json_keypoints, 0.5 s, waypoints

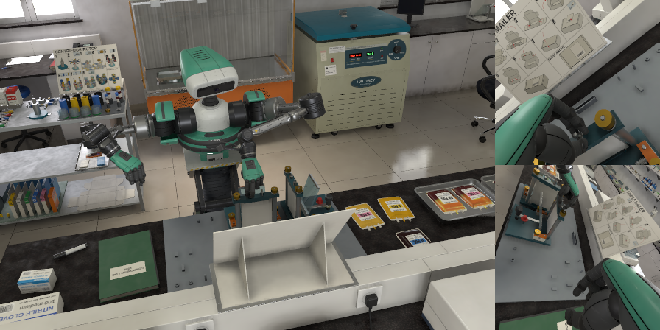R 428 -338 314, 0 0 -100, 50 87 0, 11, tips 15 29 124, 15 65 126, 7 44 74, -10 41 66, -21 40 60. L 479 76 220, 1 0 -100, -100 0 -1, 4, tips 15 -36 124, 24 -54 125, 7 -56 125, -9 -41 58, -21 -41 52. Base. Camera 1816 -171 1187, -84 15 -52, 21 98 -4
{"right": {"points": [428.7, -338.2, 433.6, 420.7, -351.0, 313.6, 436.1, -324.5, 313.7], "thumb": [15.0, 28.7, 124.4], "index": [15.3, 64.7, 125.5], "middle": [6.7, 44.0, 73.9], "ring": [-9.7, 40.6, 66.2], "little": [-21.4, 39.5, 59.5]}, "left": {"points": [477.6, 75.9, 340.2, 467.3, 75.8, 220.1, 490.9, 75.8, 220.4], "thumb": [14.9, -36.4, 124.1], "index": [23.9, -53.6, 125.3], "middle": [6.9, -56.4, 125.0], "ring": [-9.4, -40.7, 57.7], "little": [-21.4, -40.6, 52.4]}, "base": [0.0, 0.0, 0.000]}

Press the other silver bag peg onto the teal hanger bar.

{"right": {"points": [430.5, -338.2, 433.3, 422.4, -351.0, 313.3, 437.7, -324.4, 313.3], "thumb": [15.2, 28.9, 124.4], "index": [15.0, 65.3, 125.4], "middle": [6.6, 44.0, 73.3], "ring": [-9.7, 40.6, 66.4], "little": [-21.3, 39.5, 59.6]}, "left": {"points": [478.3, 76.4, 333.5, 468.6, 76.6, 213.5, 488.6, 76.5, 213.5], "thumb": [16.6, -53.6, 117.7], "index": [22.0, -45.0, 122.0], "middle": [5.9, -47.8, 121.3], "ring": [-10.5, -41.6, 56.8], "little": [-21.7, -42.3, 50.8]}, "base": [0.0, -0.1, 0.000]}
